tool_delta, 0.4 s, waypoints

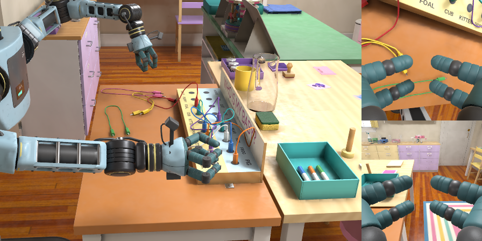R 102 470 838, 100 0 9, 9 -1 -100, 19, tips 19 -18 109, 19 18 109, -19 18 109, -19 -18 109. L -98 531 1562, 35 90 -27, 28 -37 -88, 19, tips 19 18 109, 19 -18 109, -19 -17 109, -19 18 109. Base. Camera 696, 1 42 91, 100 -2 0

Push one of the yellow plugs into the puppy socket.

R500501500500500500499t500500500i500500500m500500500r500499500 L455482514542483458500t500499499i500500500m500500500r500500500 B500500500
